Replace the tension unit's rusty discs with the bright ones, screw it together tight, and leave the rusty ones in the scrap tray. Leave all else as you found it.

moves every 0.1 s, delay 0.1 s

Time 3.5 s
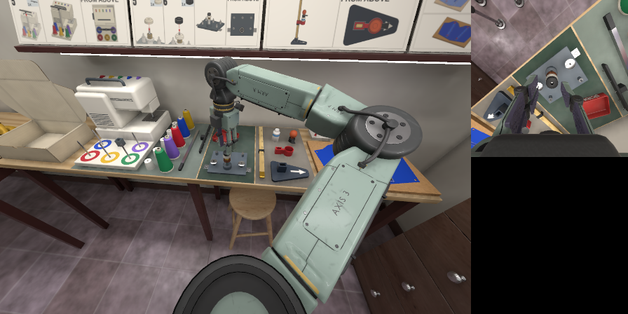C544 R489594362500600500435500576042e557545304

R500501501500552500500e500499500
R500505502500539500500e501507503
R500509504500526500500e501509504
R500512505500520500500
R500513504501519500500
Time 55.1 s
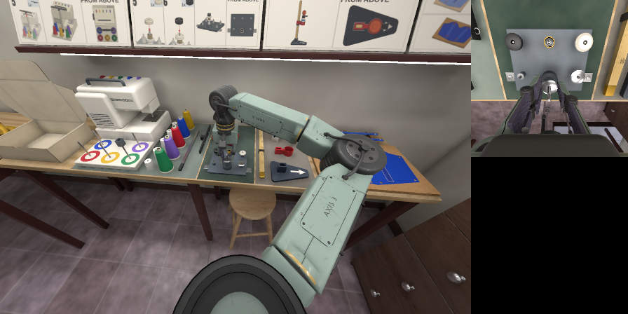C544 R489613364500600500599500489030e560563310

hold
hold
hold
R500494500
R500484500
R500475500
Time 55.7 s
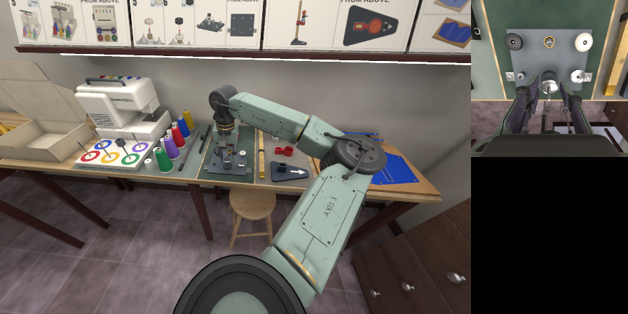C544 R489612364500600500599500489039e560563310

R500469500
R504473500
R512484501
R521495502
R528504502
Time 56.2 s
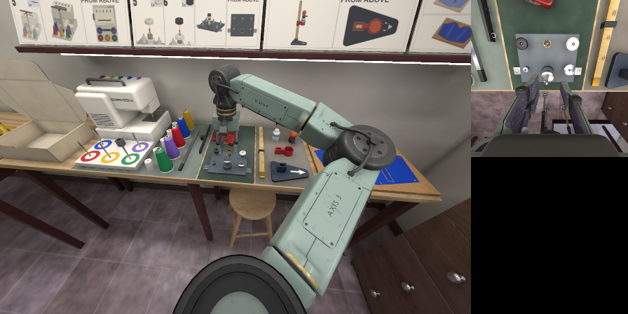C544 R491599364500600500599500490039e560557308

R528516502
R523531501
R515538501
R506537500
R501529499
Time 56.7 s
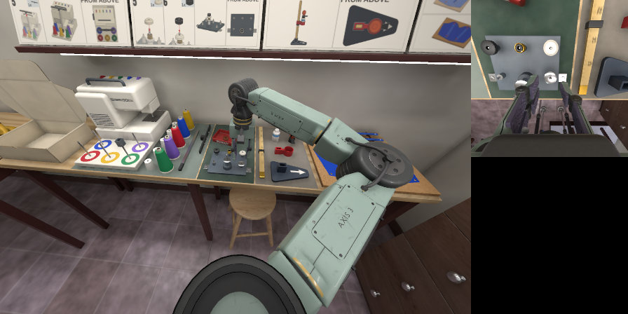C544 R504610365500600500599500489039e567564302

R500518500
R500507500
R500502500
hold
hold
